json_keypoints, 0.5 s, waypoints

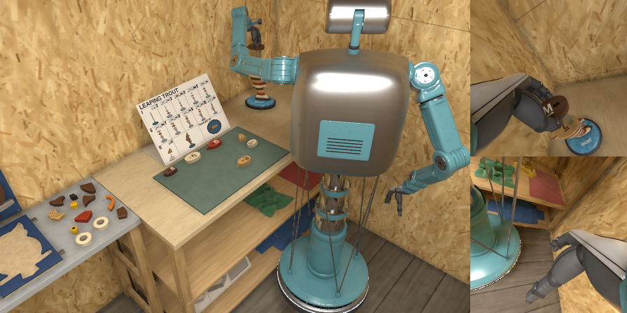R 100 -281 638, -28 3 -96, 91 34 -25, 96, tips 15 -12 123, 21 106 124, 4 106 125. L 593 433 1193, -1 -23 -97, -100 3 0, 44, tips 15 -17 124, 21 -75 126, 4 -77 125. Base. Camera -1300 96 1950, 77 20 -61, 21 -98 -5
{"right": {"points": [132.9, -285.2, 752.8, 47.1, -301.0, 652.0, 152.1, -261.1, 623.2], "thumb": [15.1, -12.0, 123.1], "index": [21.2, 105.6, 124.2], "middle": [4.1, 106.2, 125.3]}, "left": {"points": [594.3, 460.0, 1309.5, 561.0, 433.8, 1192.7, 625.2, 431.9, 1192.5], "thumb": [15.2, -16.7, 124.0], "index": [21.1, -75.3, 125.5], "middle": [4.3, -76.6, 124.9]}, "base": [0.0, 0.0, 0.000]}

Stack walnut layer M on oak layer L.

{"right": {"thumb": [15.0, -11.9, 123.1]}, "left": {"points": [594.4, 460.0, 1285.7, 568.4, 433.6, 1168.8, 618.0, 432.2, 1168.7], "thumb": [15.4, -23.0, 123.1], "index": [20.9, -71.6, 124.3], "middle": [3.3, -74.6, 124.9]}, "base": [0.0, 0.1, 0.000]}
